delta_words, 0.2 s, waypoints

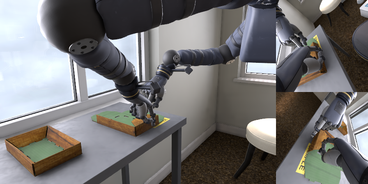R 53 287 809, -8 99 7, -73 -1 -69, 0, tips 33 78 95, 28 110 121, 5 40 64, -10 37 59, -22 38 55. L -3 301 672, -14 99 -1, -57 -9 -82, 0, tips 33 -78 95, 29 -109 122, 5 -40 64, -10 -37 59, -22 -38 54. Camera 1115, -1 25 97, 100 4 0

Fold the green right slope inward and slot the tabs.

R right 1 down 10 near 1 tipright 3t500500501i499498500m500500501r500501500l500500500 L left 2 down 10 away 7 tipaway 0t500501500i500501500m500500500r500500500l500500501
